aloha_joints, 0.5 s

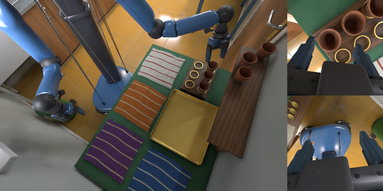R joints -7 2 113 0 -115 7, 428 -170 81, 0 0 -100, 0 -100 0, 94. L joints 68 28 84 21 -102 -61, 355 692 139, 38 1 -93, 2 -100 0, 79. Torso joints 681. Base. Camera 727 216 796, -38 3 -92, 27 96 -8
[1.188, 0.487, 1.465, 0.364, -1.777, -1.061, 0.84, -0.131, 0.029, 1.979, 0.000, -2.007, 0.131, 1.00, 0.681, 0.000, 0.000, 0.000]

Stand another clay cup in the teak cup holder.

[1.107, 0.517, 1.685, 0.452, -1.905, -0.833, 0.84, -0.130, 0.029, 1.978, 0.000, -2.007, 0.131, 1.00, 0.681, 0.000, 0.000, 0.000]
